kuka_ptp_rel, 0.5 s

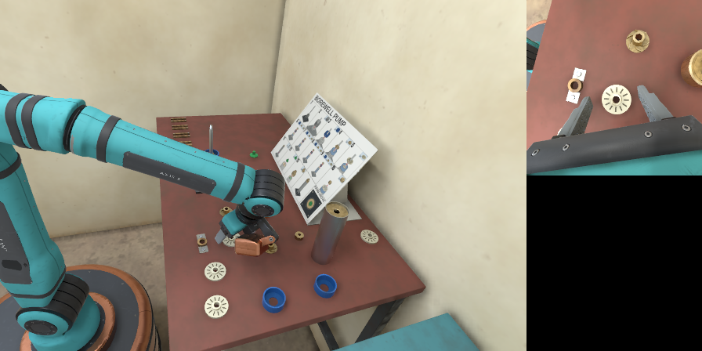R joints 0 -2 111 19 89 44, 555 73 33, -30 32 -90, 73 68 0, 74. Camera 559 -475 624, 9 81 -58, 99 -4 11

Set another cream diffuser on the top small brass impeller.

PTP_REL {A1 0.01, A2 0.20, A3 0.53, A4 0.01, A5 -0.71, A6 -0.25}
